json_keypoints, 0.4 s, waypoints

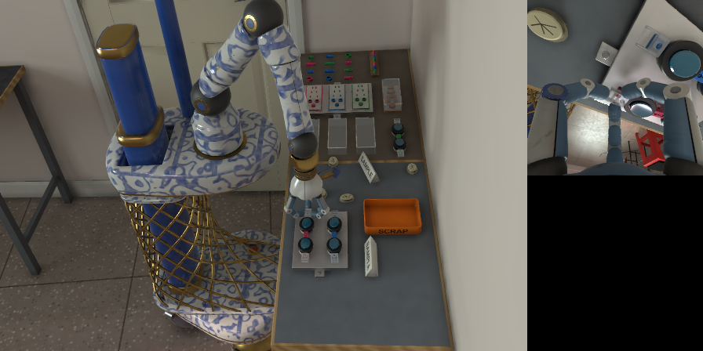R 324 -192 786, -1 0 -100, -3 -100 0, 20, tips 0 -17 132, 16 9 132, -16 8 132. Base. Camera 451 -1405 2035, -14 73 -67, 99 10 -11
{"arm": {"points": [324.7, -192.4, 906.3, 324.4, -172.5, 786.3, 323.2, -212.2, 786.3], "thumb": [0.0, -17.0, 131.9], "index": [16.2, 8.6, 132.2], "middle": [-16.1, 8.4, 132.0]}, "base": [0.0, 0.0, 0.000]}

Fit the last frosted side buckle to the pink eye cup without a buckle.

{"arm": {"points": [324.8, -192.1, 899.3, 324.5, -179.4, 779.3, 323.8, -204.6, 779.3], "thumb": [0.0, -16.7, 132.3], "index": [12.2, 7.2, 130.0], "middle": [-12.1, 7.0, 129.8]}, "base": [0.0, -0.7, 0.000]}
